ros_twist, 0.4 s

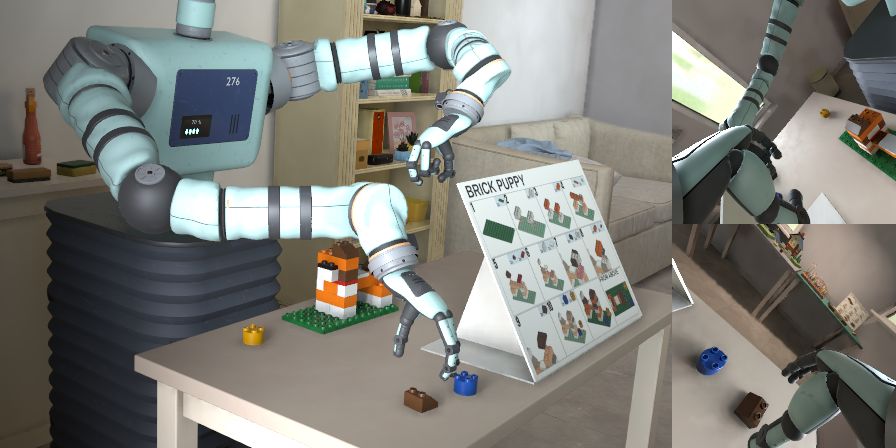R 663 -142 66, 0 -1 -100, 99 -14 0, 73, tips 13 -4 105, 18 82 105, 3 82 105. L 498 102 242, 0 0 -100, 9 100 0, 28, tips 13 -12 91, 13 -67 92, 5 -37 62. Base. Camera 1218 -1028 467, -61 76 -22, 77 63 5

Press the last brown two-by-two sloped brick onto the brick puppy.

right_twist: {linear: {x: 0.000, y: 0.002, z: -0.092}, angular: {x: 0.00, y: 0.00, z: 0.00}}
right_gripper: {position: 0.044}
right_thumb: {thumb_x: 0.000, thumb_y: 0.034, thumb_z: 0.000}
right_index: {index_x: 0.000, index_y: -0.040, index_z: 0.000}
right_middle: {middle_x: 0.000, middle_y: -0.038, middle_z: 0.000}
left_twist: {linear: {x: 0.000, y: 0.000, z: 0.000}, angular: {x: 0.00, y: 0.00, z: 0.00}}
left_gripper: {position: 0.028}
left_thumb: {thumb_x: 0.000, thumb_y: 0.000, thumb_z: 0.000}
left_index: {index_x: 0.000, index_y: 0.000, index_z: 0.000}
left_middle: {middle_x: 0.000, middle_y: 0.000, middle_z: 0.000}
cmd_vel: {linear: {x: 0.000, y: 0.000}, angular: {z: 0.000}}
